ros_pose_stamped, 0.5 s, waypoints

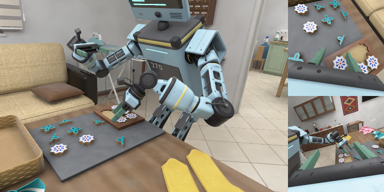R 506 -79 283, -8 99 -7, 100 7 -6, 110. L 561 177 66, 50 -38 -77, -60 -80 0, 65. Base. Camera 975 820 442, -62 -70 -35, -76 65 6
right_pose: {position: {x: 0.5060, y: -0.0788, z: 0.2827}, orientation: {x: -0.513, y: -0.521, z: -0.448, w: 0.514}}
right_gripper: {position: 0.1100}
left_pose: {position: {x: 0.5609, y: 0.1773, z: 0.0656}, orientation: {x: 0.893, y: -0.298, z: 0.318, w: 0.108}}
left_gripper: {position: 0.0646}
base: {forward: 0.0000, left: 0.0000, turn_left: 0.000}

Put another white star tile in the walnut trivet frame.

right_pose: {position: {x: 0.5062, y: -0.0789, z: 0.2826}, orientation: {x: -0.513, y: -0.521, z: -0.448, w: 0.514}}
left_pose: {position: {x: 0.7376, y: 0.2064, z: 0.0619}, orientation: {x: 0.942, y: -0.024, z: 0.335, w: 0.008}}
